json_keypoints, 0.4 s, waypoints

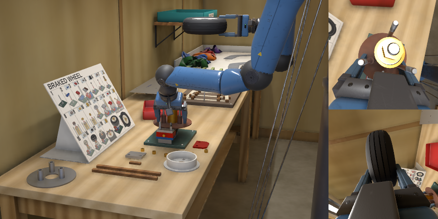R 334 -493 402, 100 5 0, 0 0 -100, 68. L 476 -30 87, 2 -53 -85, -100 -3 0, 92. Camera 179 1456 556, 21 -94 -28, -98 -21 -1
{"right": {"points": [214.3, -498.9, 402.1, 334.3, -492.6, 445.6, 334.1, -492.8, 357.8]}, "left": {"points": [473.8, 33.5, 188.5, 419.9, -31.5, 86.6, 531.5, -28.5, 86.8]}}

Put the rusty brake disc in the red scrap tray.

{"right": {"points": [213.8, -498.1, 401.5, 332.6, -491.8, 443.2, 334.5, -491.9, 365.6]}, "left": {"points": [474.1, 34.5, 188.4, 439.6, -29.7, 86.6, 511.2, -28.4, 86.7]}}
